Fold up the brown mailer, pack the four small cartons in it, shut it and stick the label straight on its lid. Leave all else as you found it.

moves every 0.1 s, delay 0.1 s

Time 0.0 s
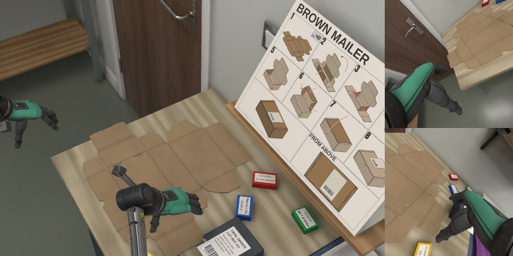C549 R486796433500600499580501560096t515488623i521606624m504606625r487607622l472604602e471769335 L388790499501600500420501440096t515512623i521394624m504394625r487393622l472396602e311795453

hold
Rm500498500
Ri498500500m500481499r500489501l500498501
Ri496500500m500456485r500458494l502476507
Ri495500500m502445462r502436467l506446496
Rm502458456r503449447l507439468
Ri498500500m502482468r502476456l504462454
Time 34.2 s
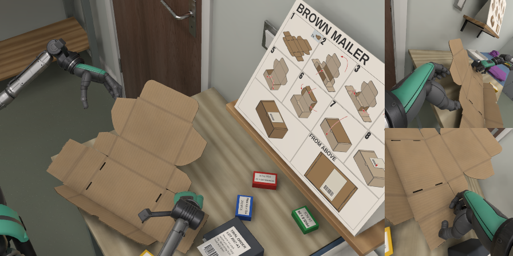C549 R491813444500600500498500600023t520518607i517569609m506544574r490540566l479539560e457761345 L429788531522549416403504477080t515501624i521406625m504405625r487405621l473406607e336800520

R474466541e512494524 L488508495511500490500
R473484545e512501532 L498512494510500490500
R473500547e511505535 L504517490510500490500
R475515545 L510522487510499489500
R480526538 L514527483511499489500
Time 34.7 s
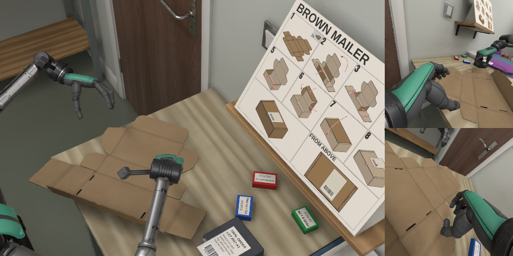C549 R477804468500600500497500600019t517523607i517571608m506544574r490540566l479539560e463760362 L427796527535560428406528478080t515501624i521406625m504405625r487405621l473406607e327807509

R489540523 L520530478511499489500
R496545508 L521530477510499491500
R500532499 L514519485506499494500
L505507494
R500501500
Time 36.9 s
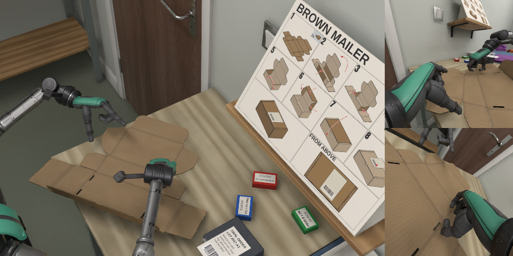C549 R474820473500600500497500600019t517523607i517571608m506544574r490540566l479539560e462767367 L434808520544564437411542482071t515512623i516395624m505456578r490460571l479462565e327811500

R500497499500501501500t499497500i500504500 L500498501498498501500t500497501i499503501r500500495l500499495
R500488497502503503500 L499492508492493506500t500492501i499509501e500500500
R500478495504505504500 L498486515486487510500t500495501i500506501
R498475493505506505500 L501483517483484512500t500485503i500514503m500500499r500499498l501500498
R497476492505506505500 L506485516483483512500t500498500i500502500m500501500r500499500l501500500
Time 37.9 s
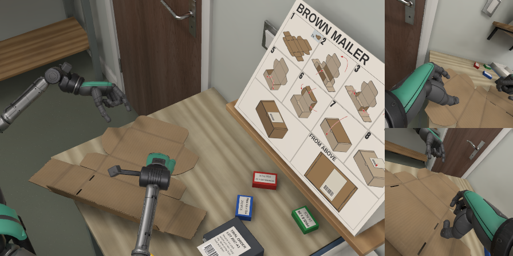C549 R471804467489599512513489599024t516520607i517574608m506544574r490540566l479539560e461763356 L444798530555549432423498436043t515494626i515414627m506457573r490460565l479461559e333810504

R490482482504505504500 L549492511482482513500t500502499i500499499m500500501r500499500l501500500
R488484481503504504500 L551493511482483513500t499508498i499490499l501500500
R488485480503504504500 L550493511482483513500l500500501
R487487479503504504500 L547494512483482513500t500508499r500500501
R487489478503504504500 L542496512483482512500
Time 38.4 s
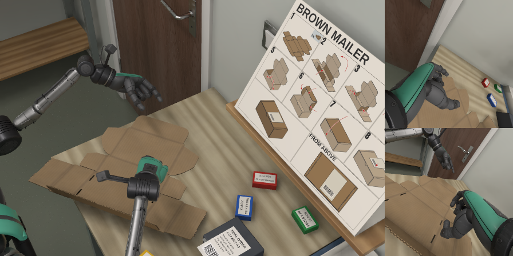C549 R466795458484597520522484596024t516520607i517574608m506544574r490540566l479539560e457758344 L470794536565540435449460424052t515499624i515407626m506457574r490460565l479461560e356804510

R488492479503504504500 L534498512483483512500
R488495479503504504500 L527500513483483511500e528476508
R489497479503504504500 L520502514484483511500e522476509
R490500478503504504500 L515505515484483512500e518476511
R490502478503504503500 L512507514483483512500e517476509
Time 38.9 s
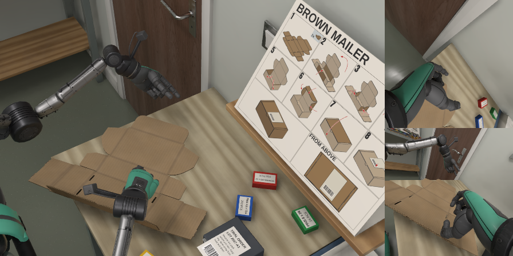C549 R459792446479594527531480593024t516520607i517574608m506544574r490540566l479539560e446751328 L486794544576536445486428432055t515501624i515406625m506457574r490460566l479461560e376789514

R491505477503503503500 L509510515482483512500e517477508
R491506477503503503500 L506511514482483512500e515476509
R492508479502503503500 L503512513484484512500e513477508
R495505487501502502500 L501507510490490508500
R498502495
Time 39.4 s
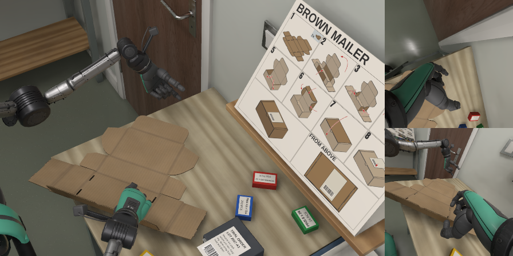C549 R455795437477592532537478590024t516520607i517574608m506544574r490540566l479539560e437744319 L489799551582537456516412455055t515501624i515406625m506457574r490460566l479461560e382780517

hold
hold
hold
Lt500501500i501497500m500500505r500500501
Lt500505500i503494500m499496522r500501515l501502506
Lt500509499i505491499m498474543r498488541l501498528
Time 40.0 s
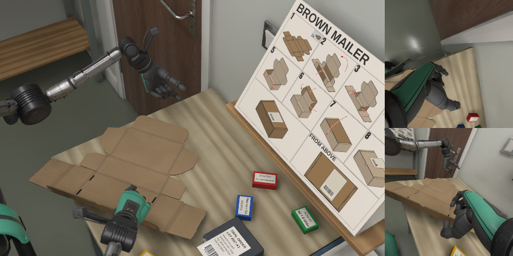C549 R455795436476592532537478590024t516520607i517574608m506544574r490540566l479539560e436743318 L489799551582537456517412456055t515501624i515405625m506457575r490460566l479461560e383778517

Lt500509499i505491499m499449545r495456553l497473546
Lt500506499i502494499m499442527r496441539l492444539
Li502497499m499466507r499446515l492439515
Li501500500m500482499r502474500l497463497
Lr501487498l500484493
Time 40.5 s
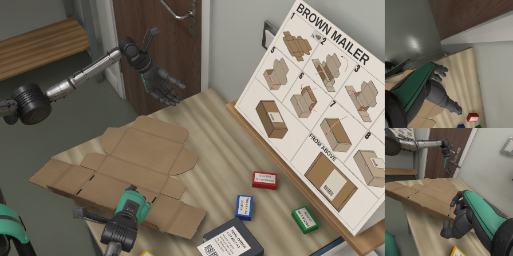C549 R455795436476592532537478590024t516520607i517574608m506544574r490540566l479539560e436744318 L489799551582537456517412456096t515512623i520394624m504400626r486406623l472412609e383778517

R500503501501500500500t500504500i500496500 Lt500497501i500503501m500504500r501501499l501502501
R502515505502500499500t500505500i500495500 Lt500492501i500508500r500504500
R503527508503500499500i500495500 Lt500494501i500504501m500499500l499500500
R503528509503500499500t501503500i501495500 Lt500489502i500505500m500502500r500507500l500501501
R503521507503500499500i501495500 Lt500498500i500499499m500504500r500502500
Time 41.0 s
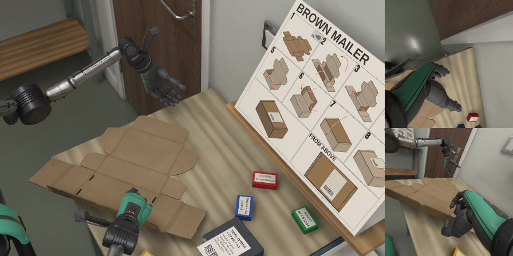C549 R456802439477591535537475590017t516524607i517569608m506544574r490540566l479539560e439747320 L489799551582538456517412456089t515505624i521403626m504399625r488400622l472403606e383778517

R501511504t501502500i501495500 Lt500497500i500502499m500505500r500504500
R500504501t500502500i500495500 Lm500501500
R500500500t500503500i500495500 Lt500488501i500506501m500503500
R500500500t500503500i500495500 Lt500499500i500501500m500502500
R500501500t500504500i500495500 Lt500492501i500506501m500503500
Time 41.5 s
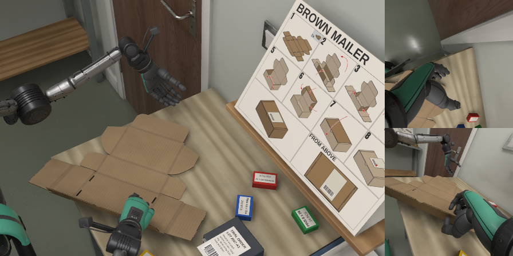C549 R456806440478590537537473589010t517528607i518562608m506544574r490540566l479539560e440749321 L489799551582537456517412456075t515496625i521407626m504404625r488405622l473404607e383778517

Rt500504500i500495500 Lt500505499i500498500m500501500
R500500500t500504500i501495500
Rt500504500i501495500 Li500497499
Rt501498499i501495499
Rt501500499i500499499
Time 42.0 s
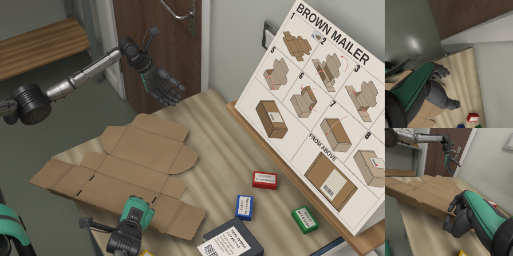C549 R456807440478590537537473589001t517533607i519555608m506544574r490540566l479539560e440749321 L489799551582537456517412456079t515500625i521406626m504406625r488405622l473404607e383778517

Rt501504497i501496497m500500498r500500499l500500499
R500500500t501512495i502491494m500500497r500500497l500500497
Rt502517491i503486491m500500497l501500497
Rm500500497r500500497
Rt502516492i503488493m500500497r500500497l501501498
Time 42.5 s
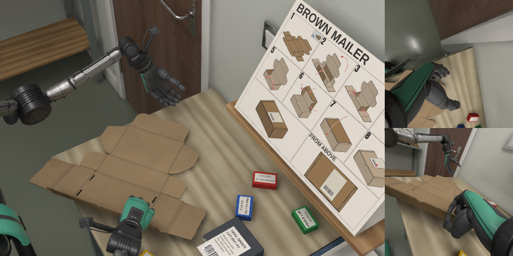C549 R456807440478590537536473589000t518535605i520550605m506544572r490540563l479539557e440749321 L489799551582537456517412456079t515500624i521406625m504406625r488405622l473404607e383778517

Rm500500497l500500498
Rt502516491m500500497r500500497l500500498
R500501501500502500500i503487491m500500497r500500497l500500498
R500502504500504500500m500500497l500501498
R499502506500507500500
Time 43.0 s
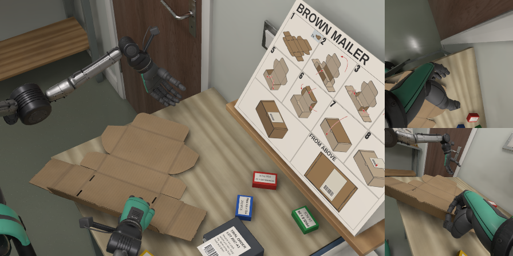C549 R457807441479590537538473588000t518536606i520550606m506545567r490540559l479540554e440749322 L489799551582537456517412456079t515500624i521406625m504406625r488405622l473404607e383778517

R500502508500509500500m500500497r500501498l500501498
R501502510500510500500
R501502512500511500500
R502501512500512500500t502516490m500501498r499501499l500501499
R503500512500513500500
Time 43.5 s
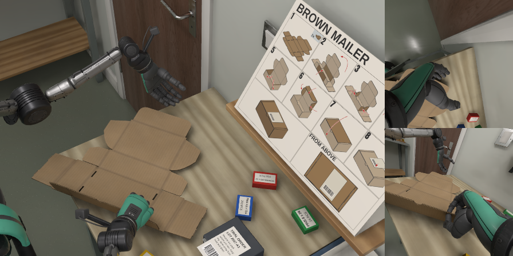C549 R457808445484590540550473582000t518536606i520550607m506545564r491541557l478541552e442752324 L489799551582538456517412456079t515500624i521406625m504406625r488405622l473404607e383778517

R503500512500513500500
R504500511500513500500r500502499
R504500511500512500500
R504499511500512500500
R504499510500512500500e508514514
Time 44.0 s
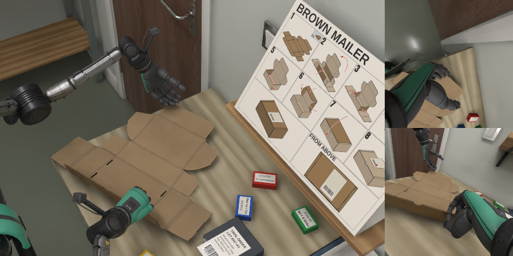C549 R459808452494590543568473568000t518536606i519550607m506546563r490543556l478542551e446762330 L489799551582538456517412456079t515500624i521406625m504406625r488405622l473404607e383778517

R505499509500511500500e508512514
R505500509500510499500
R505500508500509500500
R504500506500508500500
R503500504500507500500
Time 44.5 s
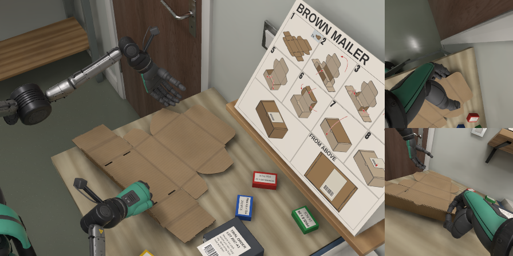C549 R462808456502590543579473555000t518536606i519550607m506546563r490543555l478542551e449768337 L489799551582537456517412456079t515500624i521406625m504406625r488405622l473404607e383778518

R502500503
hold
hold
hold
R500500500500502500500
R500500500500505500500
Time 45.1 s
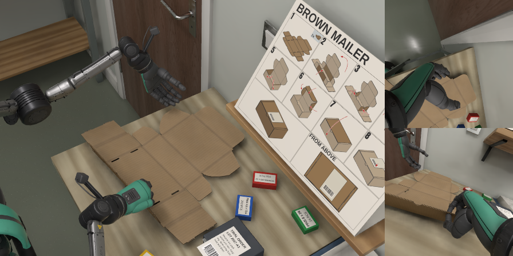C549 R463808457504590543582472551000t518536606i519550607m506546563r490543555l478542551e450770338 L489799551582537456517412456079t515500624i521406625m504406625r488405622l473404607e383778518

R500500500500506500500
R500500500500505500500
R500500500500505500500
R500500500500505500500
R501500499500505500500
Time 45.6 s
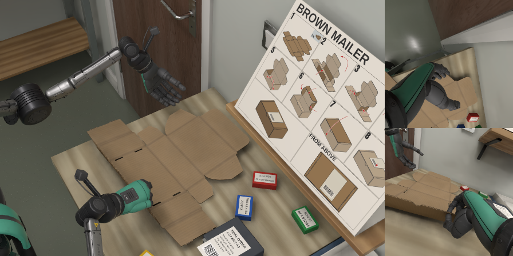C549 R463808457508590543585472544000t518536606i519550607m506546563r490543555l478542551e450772340 L489799551582537456517412456079t515500624i521406625m504406625r488405622l473404607e383778518

R501500499500505500500
hold
hold
hold
R500499500t501508496i501493495
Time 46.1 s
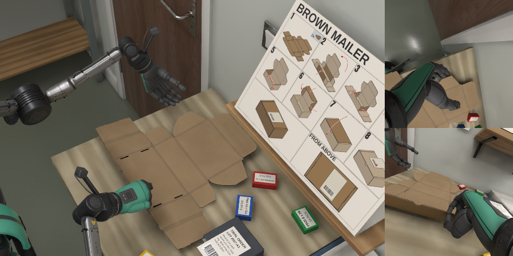C549 R463808457510590542588472539000t518536606i519550607m506546563r490543555l478542551e450774342 L489799551582537456517412456079t515500624i521406625m504406625r488405622l473404607e383778518

R499498500t500499500i500499500
Ri500501500
Rt500498500i499502500
R500498500t500498500i499503500
R500494499t500497500i499503500
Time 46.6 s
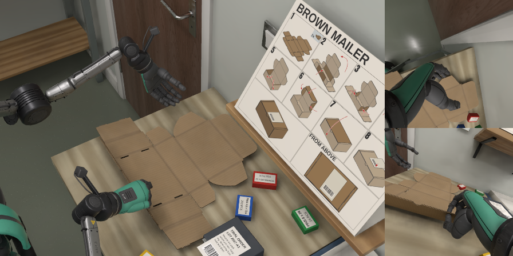C549 R463808457510590542588472539000t518535606i520551607m506546563r490543555l478542551e450774342 L489799551582537456517412456079t515500624i521406625m504406625r488405622l473404607e383778518

R499485498t500492501i498512500m500499504r500498504l501498502
R499478498t499488500i498516500m500498507r500499503l500499503
R500478499499500500500t499490501i498515501m500500506r500498507l501498506
R501483501498497499500t500496500m500500506r500499504l500499504
R505489507494490495500m500500505
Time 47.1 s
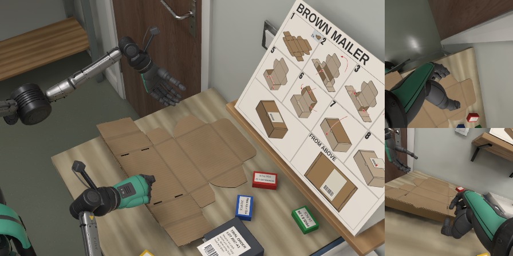C549 R463800456510590541588472539019t517522607i517569607m506544569r490541561l478540555e452771342 L489799551582537456517412456079t515500624i521406625m504406625r488405622l473404607e383778518

R510493513489482491500m500499504r500500502l500500502e510489509
R513496519484475488500r500500502e513488515
R514496521482471486500r500500502e514488519
R511499521482471486500m500500501r500500502l500500501e513490520
R508503518483472486500r500500502
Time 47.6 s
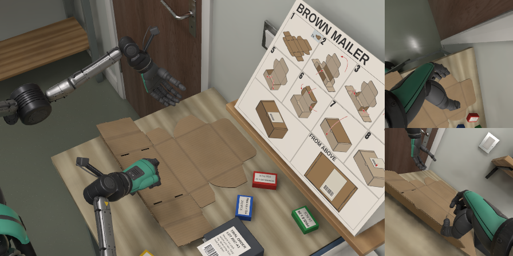C549 R468797463514596526565472570019t517523607i517570608m506544574r490541564l478540558e457766348 L489799551582537456517412456079t515500624i521406625m504406625r488405622l473404607e383778518

R506511518483471485500l501500501
R505519517482469485500
R504526516482470486500
R503529514484474487500l500499501
R501530510489481491500
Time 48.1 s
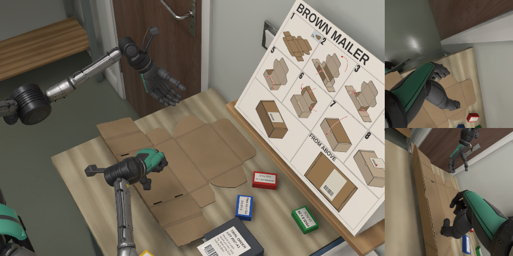C549 R472804471529595506514489598019t517523607i517571608m506544574r490540566l479540559e462764360 L489799551582538456517412456079t515500624i521406625m504406625r488405622l473404607e383778517

R500529505494489494500t499500500
R500528502498495497500 L499502499
R500527500 L498505499500499500500
R500523500500500500500 L498508498
R500520500e499505501 L498510498
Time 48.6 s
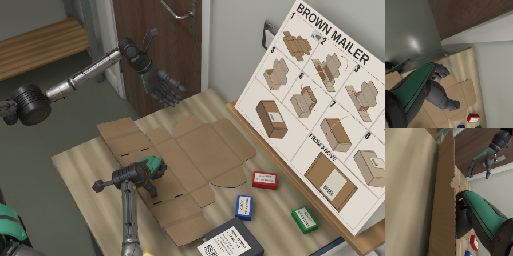C549 R473819474538593502494500600019t517523607i517571608m506544574r490540566l479539560e462768365 L489800551582538456517412456079t515500624i521406625m504406625r488405622l473404607e382779517

R500518500 L497513497500499500500
R500515500 L496515497
R499513500 L496514497
R499514499 L497515497500499500500
L499510498
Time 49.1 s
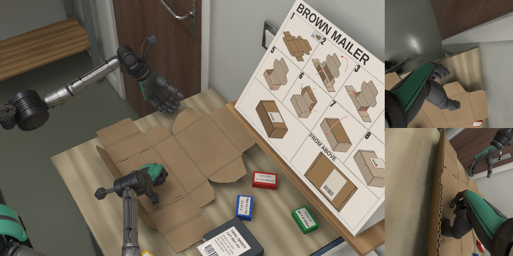C549 R473826474538592503495499600018t516523606i517570607m506544574r490540566l479539560e461770365 L487806550582538457518412456079t515500624i521406625m504406625r488405622l473404607e380783516

Rt502500501
hold
L501501502
Rt503500502i500501503 L502501501
L506502496500501500500
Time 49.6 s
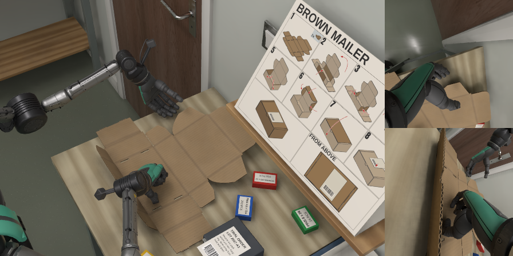C549 R473826474538592503495499600018t515524605i517570606m506544574r490540566l479539560e461770365 L487809549583538458518412456079t515500624i521406625m504406625r488405622l473404607e379785515

L511503489500502500500
Rt503499502i499502503 L514503485500502500500
Ri499503504 L514502484
Rt504499503 L512501484
L509500486500501498500
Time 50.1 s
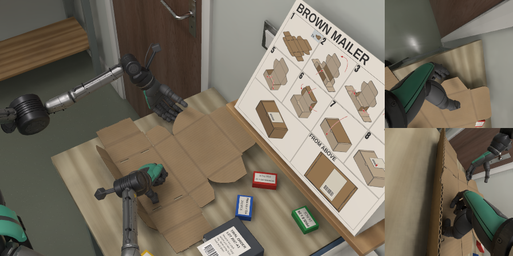C549 R473826474538592503494499600018t516524606i517569607m506544574r490540566l479539560e461770365 L492810542582537456517412456079t515500624i521406625m504406625r488405622l473404607e383784512

L503494489502505490500e485513502
Ri499504504 L497489490504510480500e472522506
Rt505499503 L496488492504513475500
Ri499505504 L499490492503514475500
Rt505499502 L502490492503516478500
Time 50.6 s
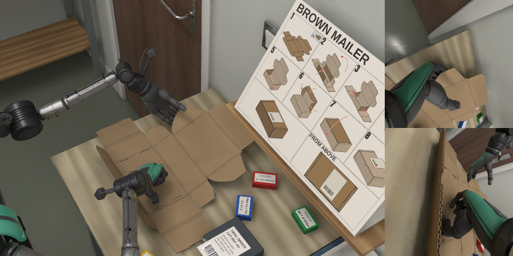C549 R473826474538592503494499600018t516523606i517569607m506544574r490540566l479539560e461770365 L492804536583517446486414451080t515500624i521405625m504406625r488405622l473404607e373793512

L502489490504518481500
Rt506499502i499506504 L500485487506520485500
L496483485508523487500
Ri499507504 L493482487508524487500i501501501
L490484490507523486500
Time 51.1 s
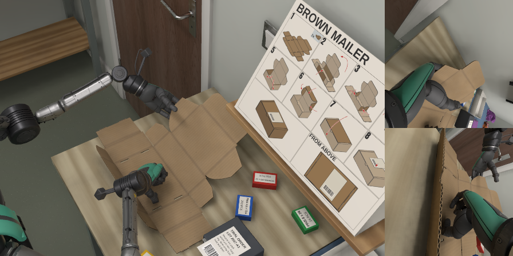C549 R473826474538592504494499600018t516523606i517569607m506544574r490540566l479539560e461770365 L490796529562502422446429456080t515500624i521405625m504406625r488405622l473404607e374792513

L486485489508522486500
Ri499508504 L483485488510520485500i500501500
Rt507499502 L479484486513519485500
L476485485515518485500
L472489484515518484500
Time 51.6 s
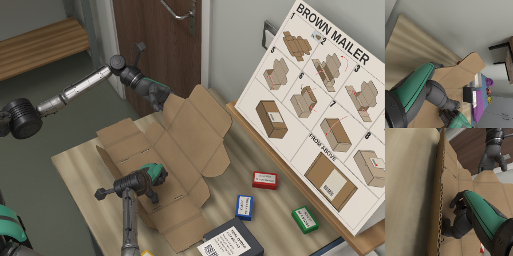C549 R473826474538592504494499600018t516524606i517569607m506544574r490540566l479539560e461770365 L481789522534504406419450468080t515500624i521405626m504406625r488405622l473404607e374790515

Ri498509504 L469494482515518484500i500502500
L465498480516517484500
L462500479516516486500i499502500
L460503478517514490500
Rt508498503 L462506479518510493500
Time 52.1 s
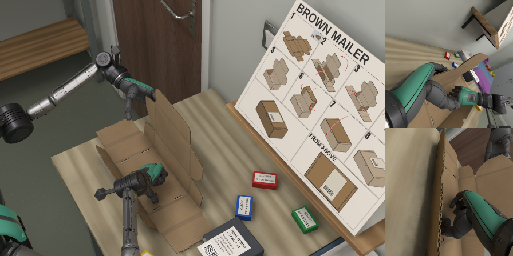C549 R473826474538592504494499600018t516524606i517570607m506544574r490540566l479539560e461770365 L461786511508529405402485487079t515500624i521406625m504405625r488405622l473404607e362798515

Ri498510505 L476506487512506497500i500499500
L491503496
Lr500502500
hold
Rt508497503 L505500503498500500500
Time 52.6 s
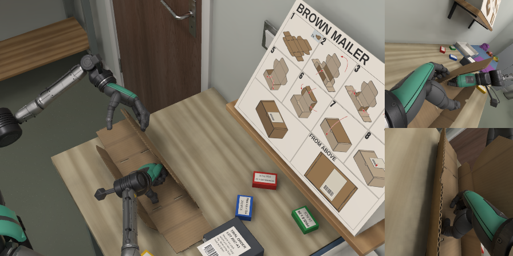C549 R473826474538592504494499600018t517524606i517570607m506544574r490540566l479539560e461770365 L452788506503543410401491492080t515500624i521406625m504405625r488404622l473404607e357800515

L520497511492496502500m500502500r500502500
L537495520485492505500r500502500
L545497524482488510500r500502500
L544502524482486514500r500501500
L542506523482483516500r500499500
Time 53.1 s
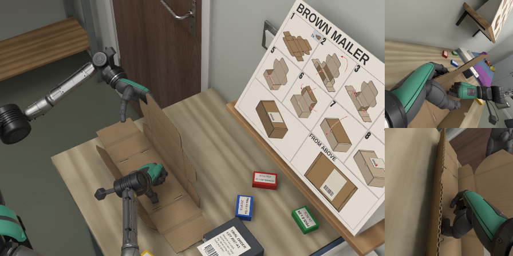C549 R473826474538592504494499600018t517524606i517571608m506544574r490540566l479539560e461770365 L466786514511524404404479484079t515500624i521406625m504406625r488406622l473404607e369793515

L540510522483481518500
R499513498499502501500 L539517522483480519500m500499500
R500509496499503501500t507497502 L537522521484481519500
R502498492498503504500 L527519515489486514500
R507487486498502507500t506496502i499508503 L515510508494492507500
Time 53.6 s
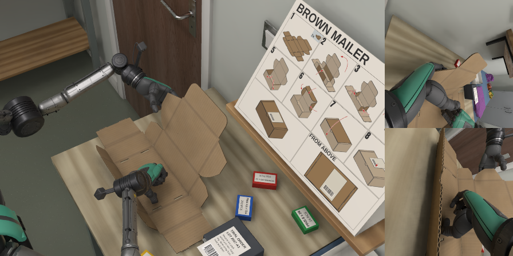C549 R473826474537593503495499600019t520524607i516573609m506544574r490540566l479539560e461769364 L486792524536503407423445468079t515500624i521406625m504406625r488405622l473404607e379786515

R518482475499501510500t502497501 L505504503498496503500
R525484463500500513500t496509497i501495499m500500499r500500499l500501499
R530492453499500516500t495520492i502482494m500500497r500500497l501500497
R532497450499500517500t494501498i500498496m499500500r500500501l501500500
R531503450500500516500t497494501i501498498m500500501r500500501l500500501
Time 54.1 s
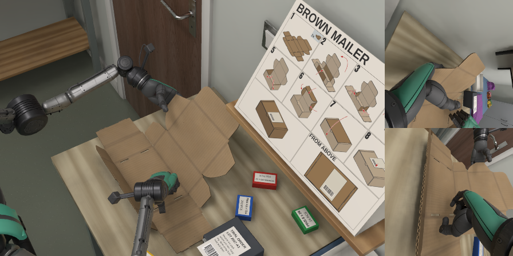C549 R483820457516599500497500600008t519533604i517568608m506544573r490540564l479539558e459762350 L488793525540502409426441466079t515500624i521406625m504406625r488405622l473404607e379786514

R527508454500500514500
R519515466500500509500
R511520480i500499500
R504521492e499502500
R501517498
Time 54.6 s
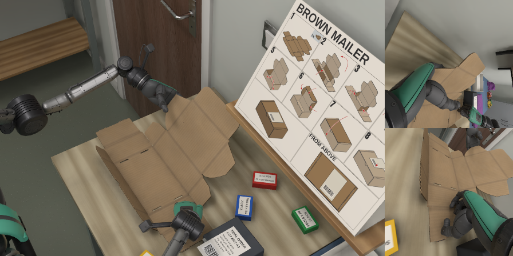C549 R493826439500600501497499600019t517523606i517570608m506544574r490540566l478539560e456762344 L488793525540502409427441466079t515500624i521406625m504406625r488405622l473404607e379786514

R500514499
hold
hold
hold
Rt499500502i499500502
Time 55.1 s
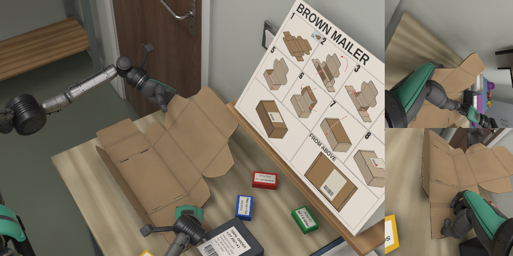C549 R493827439501600501497499600018t517524605i517571606m506544574r490540566l478539560e456761344 L487793525540502409426441466079t515500624i521406625m504406625r488405622l473404607e379786514

Rt499499503 L503501501
Ri499500503 L504502501
L504502501
Rt499499503
Rt499500503
Ri499501503
Rt499500503 L499499499502502498500
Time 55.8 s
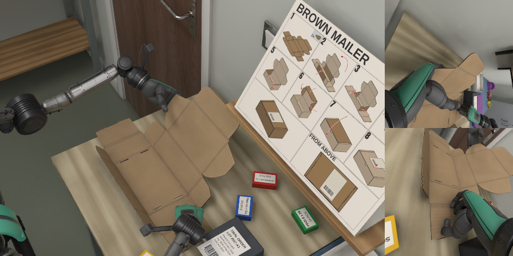C549 R493827439501600501497499600019t517523606i517570607m506544574r490540566l478539560e456761344 L488793526540502409426441466079t515500624i521406625m504406625r488405622l473404607e379785514

L489490493507508492500
Rt499500503i499502503 L478482487511513487500
L472482483514516485500
L469488482514516484500
L467493481515517484500
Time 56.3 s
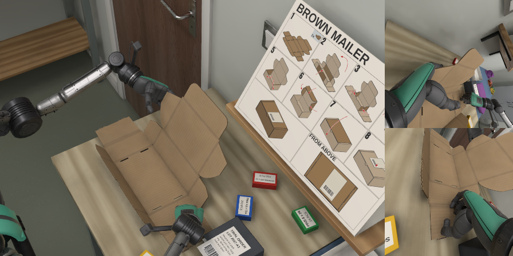C549 R493827439501600501497499600019t517523606i517570607m506544574r490540566l478539560e456761344 L477787520525512404412461473080t515500624i521405625m504406625r488405622l473404607e375789515

Ri499503503 L465497480515517484500
Rt498500503 L464499479517516486500
L463503478518513490500
L462508477520511494500i500501500
Rt498501503i499504503 L463515477522510497500
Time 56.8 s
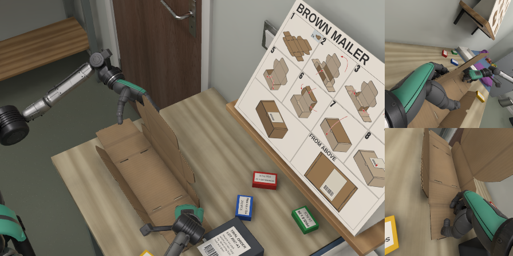C549 R493827439501600501497499600018t517523606i517570608m506544574r490540566l478539560e456761344 L455787508505541409401490490080t515500624i521405625m504405625r488405622l473404607e360799514

L466522478522508501500
L471529480520505504500
L480537484518501505500m500501500r499502500
L489537489516499504500
Ri499504502 L496525495509499503500
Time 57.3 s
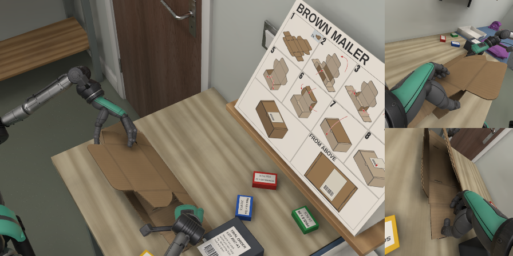C549 R493827439501600501497499600018t517524607i517570608m506544574r490540566l478539560e456761344 L441802499498570429401490493079t515500624i521406625m504406625r490404621l473404607e345803514

Rt499499502 Lr497503501
hold
hold
R500514500 Lr496504502
Rt499498503i499503503 Lr495504502
